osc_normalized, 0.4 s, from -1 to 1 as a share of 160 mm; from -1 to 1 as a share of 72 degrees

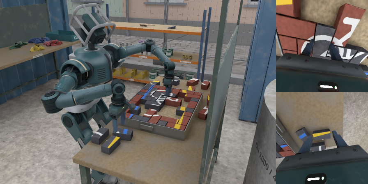R 408 -360 170, -1 0 -100, 0 -100 0, 68. L 459 297 79, 0 0 -100, -1 -100 0, 52. Base. Camera 907 -1246 811, -37 83 -41, 91 41 0

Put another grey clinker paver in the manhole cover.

[0.000, 0.000, 0.000, 0.000, 0.000, 0.000, -0.23, -0.003, -0.006, -0.017, 0.000, 0.000, 0.000, -0.23, 0.000, 0.000, 0.000]
